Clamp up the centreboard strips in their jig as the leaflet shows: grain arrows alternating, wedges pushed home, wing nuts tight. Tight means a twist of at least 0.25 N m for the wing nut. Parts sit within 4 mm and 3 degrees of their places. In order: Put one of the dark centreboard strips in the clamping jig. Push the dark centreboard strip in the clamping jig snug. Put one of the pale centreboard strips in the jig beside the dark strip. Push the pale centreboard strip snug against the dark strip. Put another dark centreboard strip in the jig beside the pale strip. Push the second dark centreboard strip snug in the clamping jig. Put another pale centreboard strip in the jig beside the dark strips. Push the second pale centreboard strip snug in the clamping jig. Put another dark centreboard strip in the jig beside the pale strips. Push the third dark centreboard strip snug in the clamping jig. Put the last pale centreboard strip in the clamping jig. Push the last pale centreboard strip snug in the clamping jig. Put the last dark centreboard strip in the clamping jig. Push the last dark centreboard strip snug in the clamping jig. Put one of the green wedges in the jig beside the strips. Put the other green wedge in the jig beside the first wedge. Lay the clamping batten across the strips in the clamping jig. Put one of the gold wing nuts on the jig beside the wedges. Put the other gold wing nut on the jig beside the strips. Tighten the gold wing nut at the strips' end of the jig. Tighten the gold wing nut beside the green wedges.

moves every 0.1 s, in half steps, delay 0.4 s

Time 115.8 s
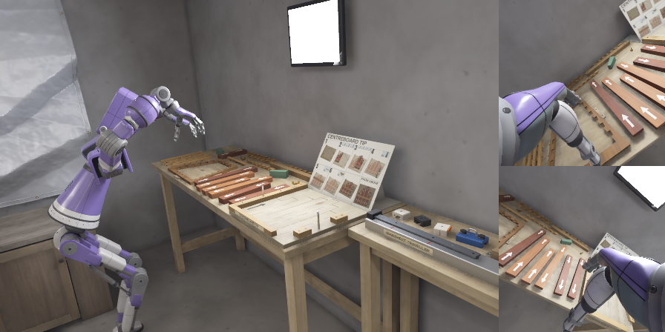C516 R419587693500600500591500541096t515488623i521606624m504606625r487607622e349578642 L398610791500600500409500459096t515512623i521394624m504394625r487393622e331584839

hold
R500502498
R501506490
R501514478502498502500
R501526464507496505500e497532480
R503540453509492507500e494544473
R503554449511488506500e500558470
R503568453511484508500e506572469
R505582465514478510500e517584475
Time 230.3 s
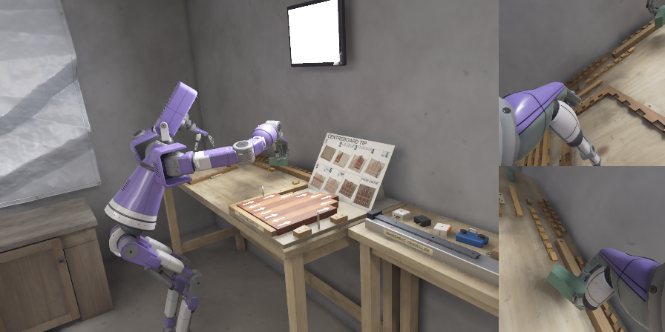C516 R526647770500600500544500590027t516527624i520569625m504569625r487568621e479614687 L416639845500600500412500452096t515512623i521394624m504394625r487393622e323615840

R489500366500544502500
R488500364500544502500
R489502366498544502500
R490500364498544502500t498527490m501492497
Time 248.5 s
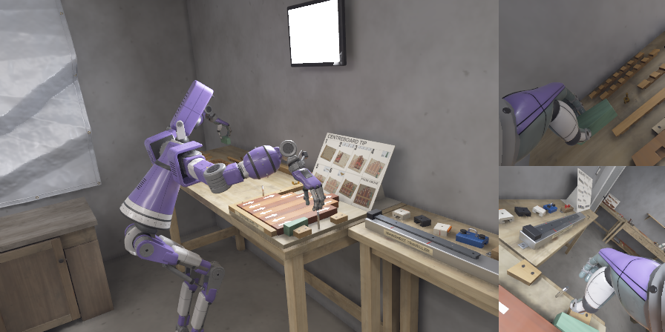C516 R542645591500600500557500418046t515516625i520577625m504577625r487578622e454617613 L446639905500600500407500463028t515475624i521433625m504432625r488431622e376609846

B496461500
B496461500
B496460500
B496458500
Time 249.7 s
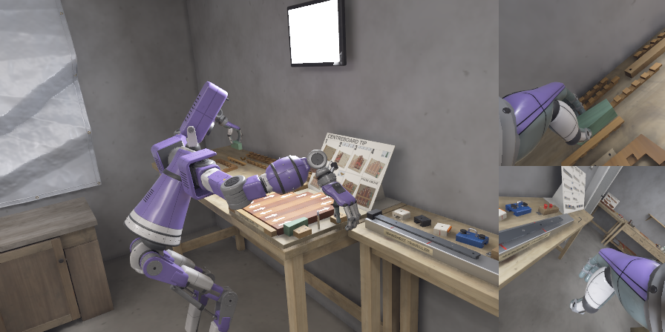C516 R561645546500600500557500418046t515516625i520577625m504577625r487578622e473617568 L465639860500600500407500463028t515475624i521432625m504432625r487432622e395609801

B496457500
B496457500
B496457500
B496458500
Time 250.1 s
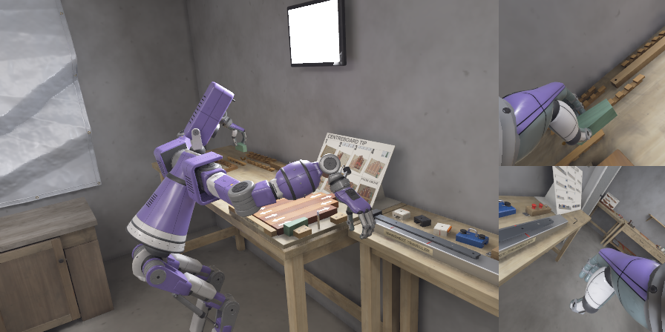C516 R568645529500600500557500418046t515516625i520577625m504577625r487578622e480617552 L472639843500600500407500463028t515475624i520432625m504432625r487432622e402609785

B496457500
B495458499
B495458499
B496460500
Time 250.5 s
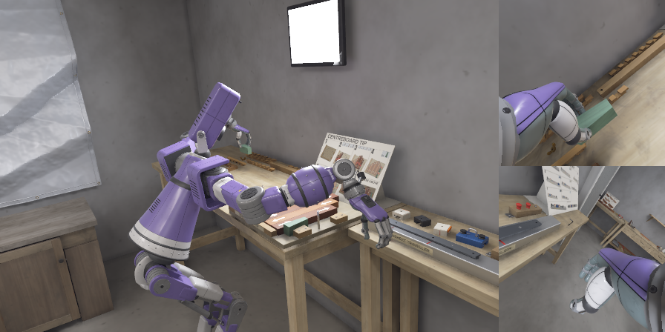C516 R575645513500600500557500418046t515516625i520577625m504577625r487578622e487617536 L479639827500600500407500463028t515475624i520432625m504432625r487432622e409609769

B497461500
B496462500
B496463500
B496464500
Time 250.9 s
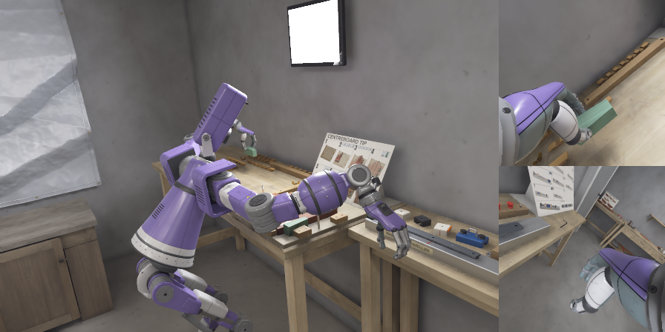C516 R581645497500600500557500418046t515516625i520577625m504577625r487578622e493617519 L486639811500600500407500463028t515475624i520432625m504432625r487432622e416609752

B497464500
B497465500
B497467500
B497468500
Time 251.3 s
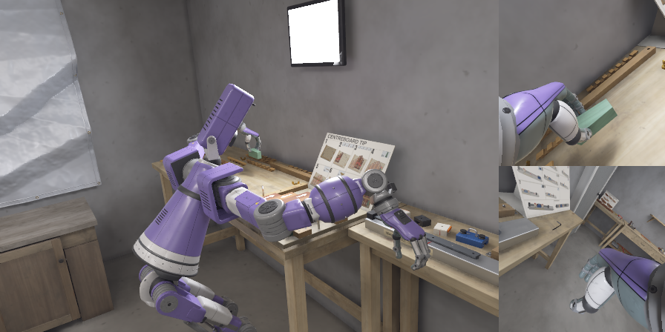C516 R587645482500600500557500418046t515516625i520577625m504577625r487578622e500617504 L492639796500600500407500463028t515475624i520432625m504432625r487432622e422609738

B497469500
B497470500
B497472500
B497474500
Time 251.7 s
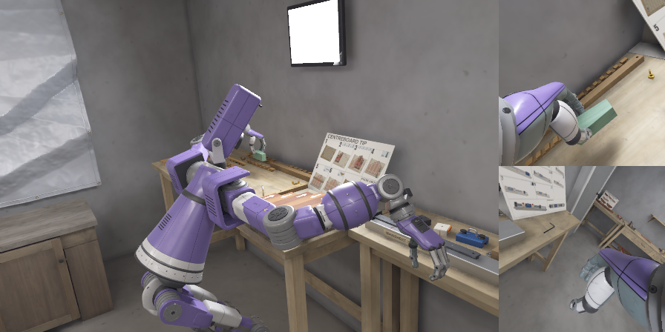C516 R593645469500600500557500418046t515516625i520577625m504577625r487578622e505617491 L498639783500600500407500463028t515475624i520432625m504432625r487432622e428609724

B497475500
B498477499
B498478499
B498480500
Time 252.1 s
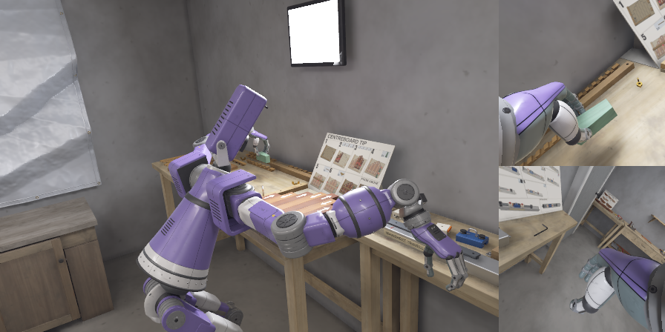C516 R598645458500600500557500418046t515516625i520577625m504577625r487578622e510617480 L503639772500600500407500463028t515475624i520432625m504432625r487432622e433609713

Lt500472490m500507498r500504499 B498482500
B498484500
B498485500
B499487500
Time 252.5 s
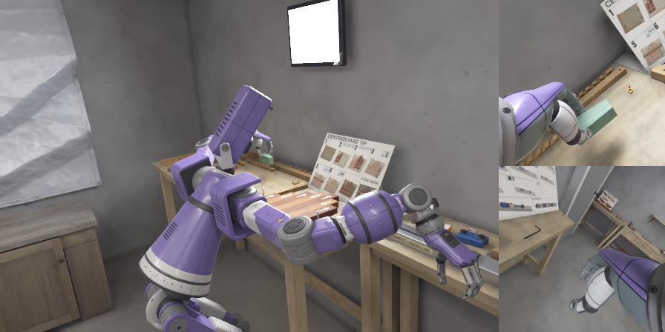C516 R601645449500600500556500417046t515516625i520577625m504577625r487578622e514617471 L507639764500600500407500464028t515475624i520432625m504432625r487432622e437609704

B499489500
B499491500
B499493500
B500495500
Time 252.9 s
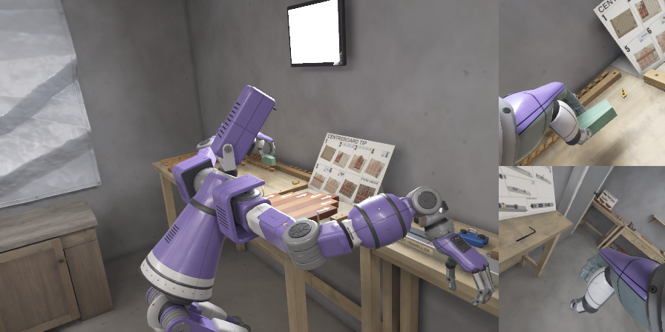C516 R604645443500600500556500417046t515516625i520577625m504577625r487578622e516617464 L509639757500600500407500463028t515474624i520432625m504432625r487431622e439609698

hold
hold
hold
hold
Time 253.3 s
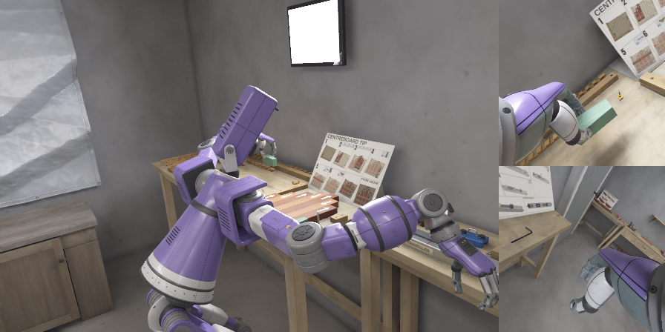C516 R605645440500600500556500417046t515516625i520577625m504577625r487578622e518617461 L510639754500600500407500464028t515474624i520432625m504432625r487431622e441609694

hold
L501500496500498500500
L508500473500490500500
L516500443500480500500
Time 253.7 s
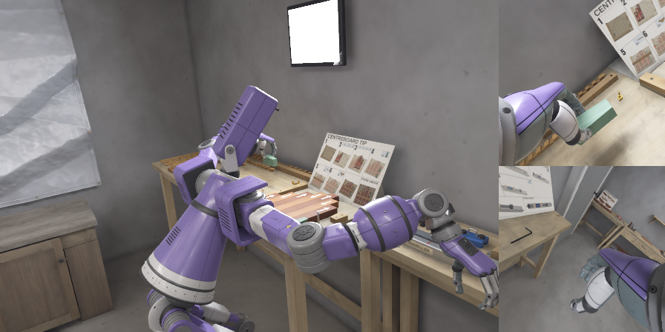C516 R605645440500600500556500417046t515516625i520577625m504577625r487578622e518617460 L510639754500600500407500463028t515474624i520432625m504432625r487431622e441609694

L525500409500470500500
L530502387500462500500
L534502374500458500500
L538502369498456498500
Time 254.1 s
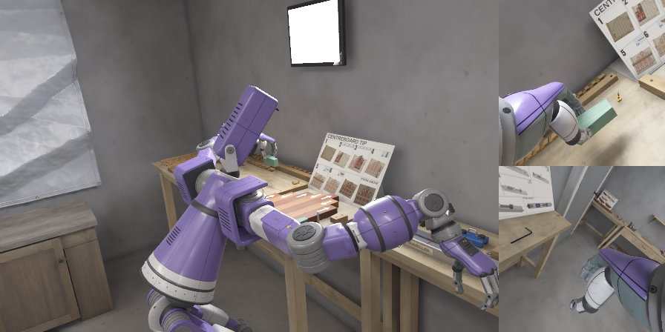C516 R605645440500600500556500417046t515516625i520577625m504577625r487578622e518617460 L511639751500600500409500459028t515474624i520432625m504432625r487431622e439610694

L538502371498454498500e522488501
L538502371498454500500e543480502
L537502375498456500500e563478501
L536502373498456500500e579478499
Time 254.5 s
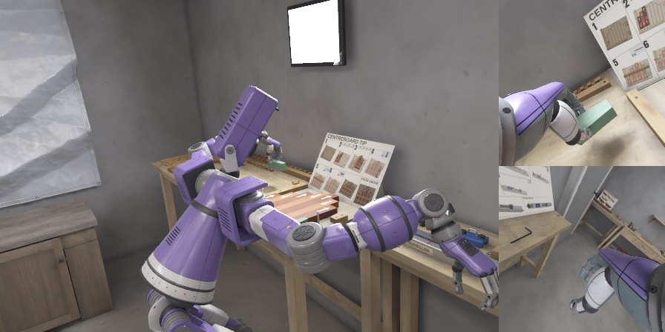C516 R605645440500600500556500417046t515516625i520577625m504577625r487578622e518617460 L517639728499600501423500437028t515474624i520432625m504432625r487431622e429612693

L536502372498456500500e598474492
L536502373498456500500e611468482
L536504373498458502500e619456469
L538502371498456502500e620434452
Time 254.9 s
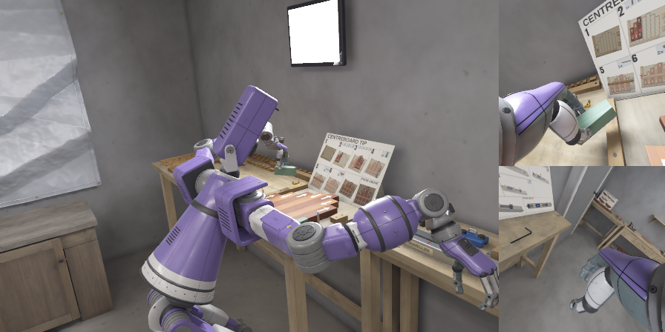C516 R605645440500600500556500417046t515516625i520577625m504577625r487578622e518617460 L525640702500600500447501415028t515474624i520432625m504432625r487431622e436609694

L538500369498456502500e618414432
L536502373498456500500e609408413
L536502372500454500500e606416398
L535500376500456500500e597434389
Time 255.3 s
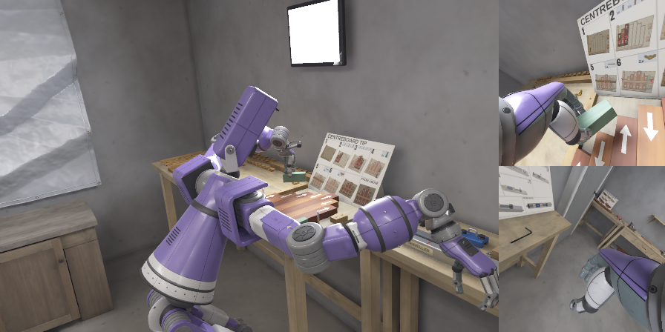C516 R605645440500600500556500417046t515516625i520577625m504577625r487578622e518617460 L532641676500600500475500403028t515474624i520432625m504432625r487431622e457603690

L534500374498456500500e590448380
L536502372498456500500e585474378
L536502372500456500500
L535504380500458500500e574528398
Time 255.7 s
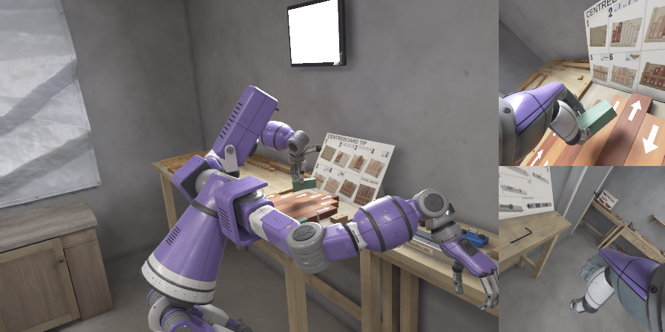C516 R605645440500600500556500417046t515516625i520577625m504577625r487578622e518617460 L539641650500600500506500400028t515474624i520432625m504432625r487431622e480585674

L531510392498462500500e562538410
L525520409498468500500e547536420
L514532445500482498500e530532453
L508542471500492498500e521534481
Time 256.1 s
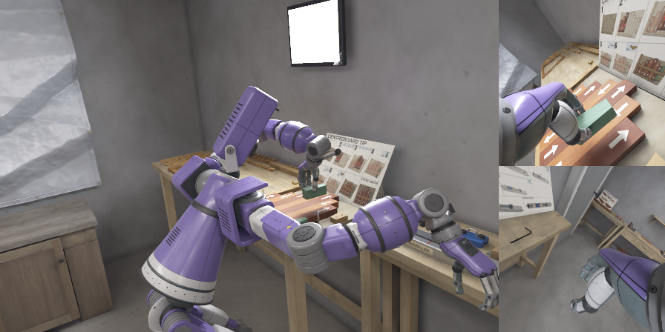C516 R605645440500600500556500417046t515516625i520577625m504577625r487578622e518617460 L546642625500600501536501407028t515474624i520432625m504432625r487431622e498580649

L503544492e514534502
L502538498e509528507
L500524500
hold
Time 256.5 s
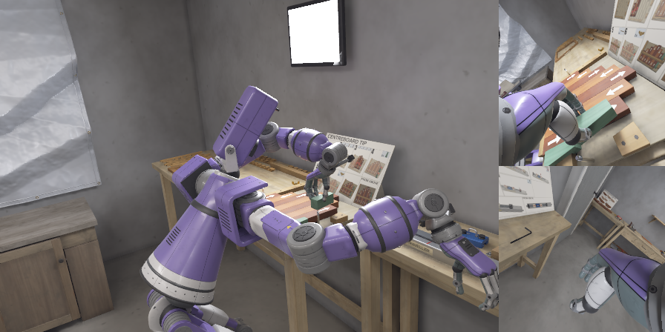C516 R605645440500600500556500417046t515516625i520577625m504577625r487578622e518617460 L551646609500600500554500416028t515474624i520432625m504432625r487431622e508587633

L500500502500498500500
hold
L500498500500500500500
L500500500
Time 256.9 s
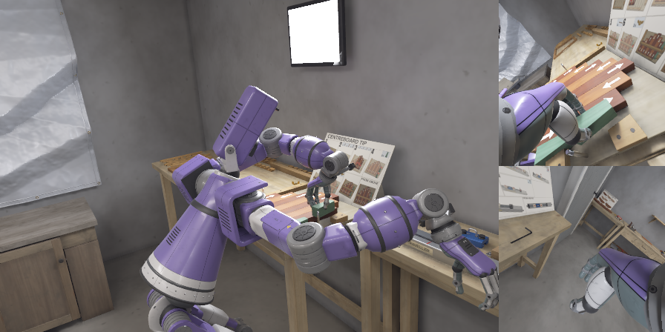C516 R605645440500600500556500417046t515516625i520577625m504577625r487578622e518617460 L551653608500600500554500416028t515474624i520432625m504432625r487431622e510592634

L500508502500506500500
L499520504500512500500e503514510
L498530502502510500500e506530513
L500536500502506498500
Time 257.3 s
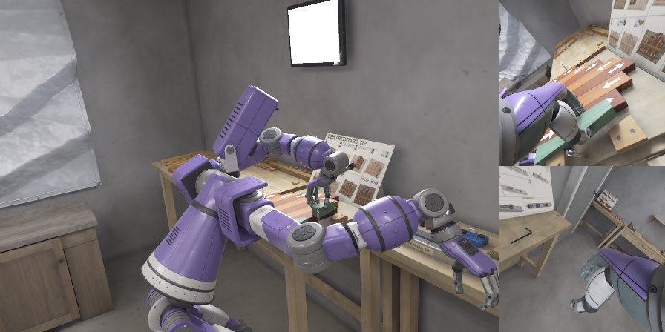C516 R605645440500600500556500417046t515516625i520577625m504577625r487578622e518617460 L551653608500600500554500416028t515474624i520432625m504432625r487431622e510593634

L502534500
L502524502t499473490i500516495e505522505
L511514508e505524505
L525504519e504518501
